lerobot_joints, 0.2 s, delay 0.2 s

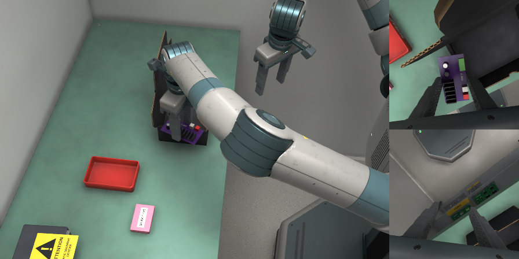R joints 138 33 -116 127 -58 75 -58, 431 -150 145, 3 -7 -100, 67 75 -3, 70. L joints 122 10 -122 80 127 -75 40, 650 32 102, -1 1 -100, -27 -96 -1, 55. Torso joints 557. Base. Camera 449 742 1029, 14 -60 -79, -97 -22 0
{"right_j1.pos": 138.3, "right_j2.pos": 32.9, "right_j3.pos": -115.5, "right_j4.pos": 127.2, "right_j5.pos": -57.5, "right_j6.pos": 75.0, "right_j7.pos": -58.3, "right_grip.pos": 55, "left_j1.pos": 122.2, "left_j2.pos": 10.2, "left_j3.pos": -121.7, "left_j4.pos": 80.3, "left_j5.pos": 126.8, "left_j6.pos": -74.8, "left_j7.pos": 40.0, "left_grip.pos": 43, "t1.pos": 556.9, "forward.pos": 0.0, "left.pos": 0.0, "turn_left.pos": 0.0}

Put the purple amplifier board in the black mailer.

{"right_j1.pos": 138.4, "right_j2.pos": 32.9, "right_j3.pos": -115.4, "right_j4.pos": 127.1, "right_j5.pos": -57.4, "right_j6.pos": 75.0, "right_j7.pos": -58.3, "right_grip.pos": 55, "left_j1.pos": 120.5, "left_j2.pos": -2.1, "left_j3.pos": -123.1, "left_j4.pos": 67.4, "left_j5.pos": 132.2, "left_j6.pos": -75.3, "left_j7.pos": 59.8, "left_grip.pos": 39, "t1.pos": 556.3, "forward.pos": 0.2, "left.pos": 0.2, "turn_left.pos": 0.0}
